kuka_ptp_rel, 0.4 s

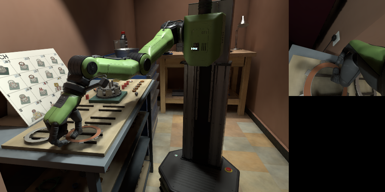R joints 64 4 38 -68 0, 767 -209 846, -5 -3 -100, 100 -7 -4, 5, tips 18 31 107, 18 59 108, 7 43 68, -10 42 60. Torso joints 593. Base. Camera 1049 207 1121, -83 -47 -31, -48 87 -5

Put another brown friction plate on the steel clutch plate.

PTP_REL {A1 -0.15, A2 0.00, A3 -0.10, A4 0.27, A5 0.01}
GRIP(0.0)
SET_thumb({thumb_x -0.2, thumb_y 3.1, thumb_z -1.6})
SET_index({index_x 0.1, index_y -2.4, index_z -2.4})
SET_middle({middle_x 0.0, middle_y 0.4, middle_z -2.5})
SET_ring({ring_x 0.0, ring_y 1.0, ring_z -1.2})
SET_torso({t1 11.5})
